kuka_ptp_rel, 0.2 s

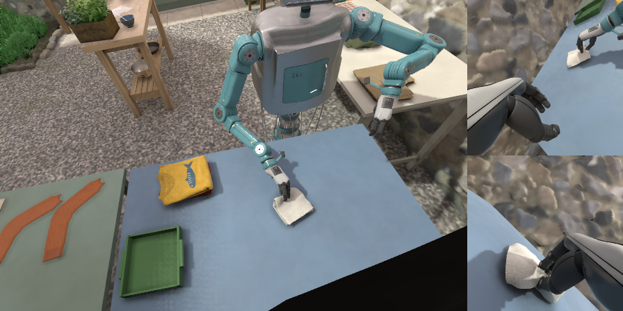R joints 8 30 -25 98 -27 -22 57, 546 -228 38, 60 8 -79, 79 11 61, 4, tips 6 29 124, 21 45 124, 1 51 128. L joints 63 57 -62 130 54 -67 36, 439 162 203, 4 -2 -100, -83 56 -5, 36, tips 15 -21 124, 21 -72 125, 4 -73 125. Torso joints 337. Base. Camera 948 -444 938, -60 4 -80, 23 97 -12

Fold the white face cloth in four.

R: PTP_REL {A1 -0.52, A2 2.22, A3 -0.44, A4 0.74, A5 1.95, A6 0.70, A7 0.23}
R: GRIP(0.0)
